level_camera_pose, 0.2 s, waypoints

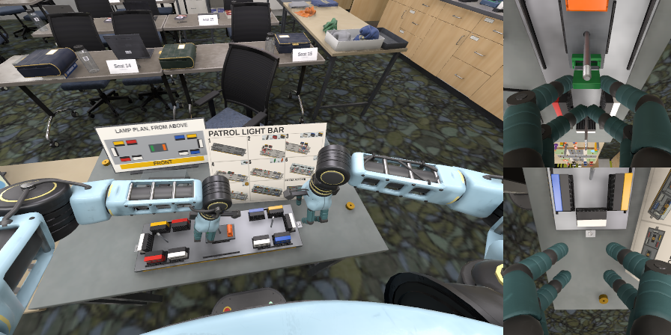R 170 530 242, 0 100 0, -14 0 99, 41, tips 19 -28 131, 19 29 131, -19 28 131, -19 -28 131. L -157 588 202, -34 94 -5, 15 0 -99, 23, tips 19 19 131, 19 -21 131, -19 -6 126, -19 7 126. Base. Camera 1531, 0 79 61, 100 0 0
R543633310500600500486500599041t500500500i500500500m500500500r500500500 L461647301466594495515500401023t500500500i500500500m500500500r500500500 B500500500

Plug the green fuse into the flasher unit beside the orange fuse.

Rr500501500 L461648301466594495515500401009t500489496i500517494m500502499r500497499
